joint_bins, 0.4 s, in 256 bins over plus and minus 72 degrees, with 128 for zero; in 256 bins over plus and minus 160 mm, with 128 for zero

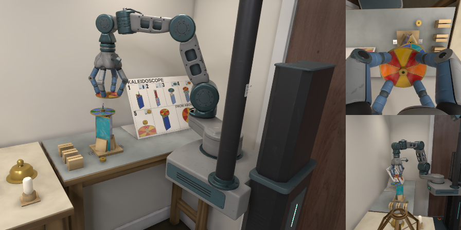R joints 24 -62 16 82 0 82 4, 520 178 256, 0 0 -100, 82 57 0, 72, tips 0 -46 157, 45 0 157, 0 45 157, -46 0 157. Torso joints 547. Base. Camera -386 740 518, 65 -69 -32, -71 -70 7

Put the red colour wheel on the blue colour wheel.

126 130 134 127 124 123 131 92 128 128 128 128 128 128 128 128 128 128 128 128 128 128 128 128
